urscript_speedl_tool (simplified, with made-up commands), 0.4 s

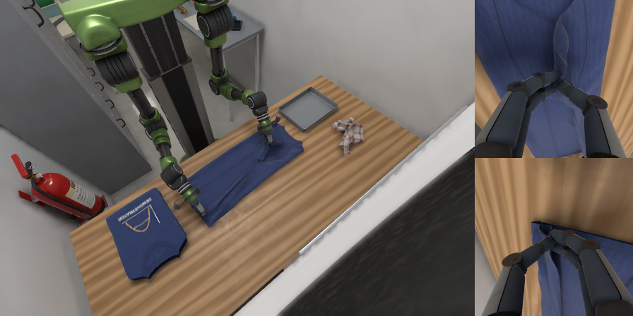R -253 1003 321, 27 89 -36, -66 44 61, 0, tips 0 -8 144, 12 3 145, -12 3 146. L 77 963 687, 9 99 -13, 40 -15 -90, 0, tips 0 10 144, 12 -3 145, -12 -2 147. Base. Camera 1049, -7 85 52, 100 8 0

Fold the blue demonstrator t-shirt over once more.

right: speedl(in_tool([-0.002, 0.015, 0.017, 0.03, 0.00, 0.00]), a=5)
right: rq_move(255)
right: set_thumb([0.000, 0.000, 0.000])
right: set_index([0.000, 0.000, 0.000])
right: set_middle([0.000, 0.000, 0.000])
left: speedl(in_tool([-0.007, -0.032, 0.075, -0.01, 0.00, 0.00]), a=5)
left: rq_move(255)
left: set_thumb([0.000, 0.000, 0.000])
left: set_index([0.000, 0.000, 0.000])
left: set_middle([0.000, 0.000, 0.000])
set_base([0.000, 0.000, 0.000])
